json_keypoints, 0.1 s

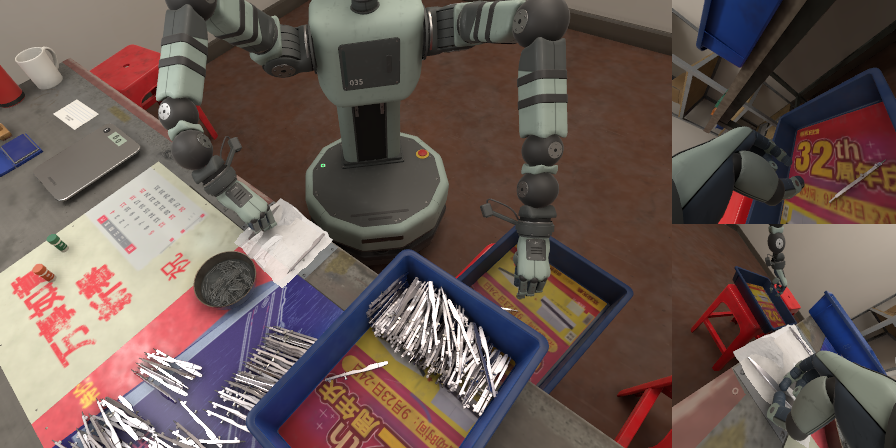R 530 -259 698, 0 1 -100, 62 78 0, 0, tips 15 31 90, 16 46 91, 6 37 56, -9 34 50. L 660 238 576, 16 -3 -99, -97 17 -16, 8, tips 12 -24 104, 13 -54 105, 6 -37 62, -8 -34 56. Camera 1034 -54 1348, -60 -7 -80, 4 99 -12
{"right": {"points": [529.7, -260.2, 817.9, 523.4, -267.2, 697.8, 535.9, -251.6, 697.9], "thumb": [14.5, 30.9, 89.9], "index": [15.7, 46.3, 90.7], "middle": [5.8, 36.9, 55.9], "ring": [-8.6, 34.1, 50.4]}, "left": {"points": [641.1, 241.2, 694.7, 646.0, 240.4, 573.9, 673.6, 235.7, 578.4], "thumb": [12.5, -24.4, 104.1], "index": [13.0, -54.2, 105.2], "middle": [5.5, -36.7, 62.1], "ring": [-8.5, -33.8, 55.6]}}

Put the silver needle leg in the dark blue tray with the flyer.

{"right": {"points": [530.9, -260.3, 829.0, 524.5, -267.4, 708.9, 537.0, -251.8, 709.0], "thumb": [15.3, 34.2, 88.5], "index": [16.5, 43.1, 89.3], "middle": [5.8, 36.9, 54.4], "ring": [-8.6, 34.1, 49.5]}, "left": {"points": [634.3, 233.2, 702.2, 641.1, 231.7, 581.5, 670.0, 226.6, 586.9], "thumb": [12.5, -23.5, 104.1], "index": [12.0, -55.3, 105.2], "middle": [5.5, -36.7, 62.2], "ring": [-8.5, -33.9, 55.6]}}
